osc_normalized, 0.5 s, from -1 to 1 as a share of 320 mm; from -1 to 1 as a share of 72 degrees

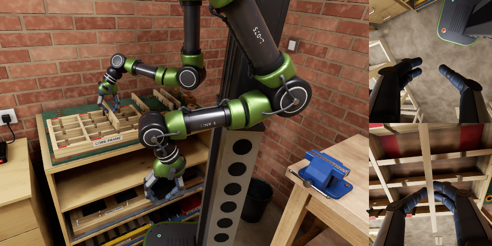R 414 -302 975, 0 0 -100, -86 -50 0, 5, tips 0 -12 144, 12 11 146, -12 11 146. L 133 228 970, 20 3 -98, -97 -15 -21, 32, tips 0 25 145, 12 -24 146, -12 -24 146. Base. Camera 111 739 1513, -6 -87 -49, -100 3 7

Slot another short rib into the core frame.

[-0.010, -0.007, 0.002, 0.001, -0.002, 0.000, 1.00, 0.000, -0.002, 0.005, 0.000, 0.000, 0.000, 0.000, 0.000, 0.000, -0.010, -0.007, 0.003, 0.002, -0.002, 0.000, 0.49, 0.000, 0.000, 0.000, 0.000, 0.000, 0.000, 0.000, 0.000, 0.000, 0.066, 0.040, -0.014]
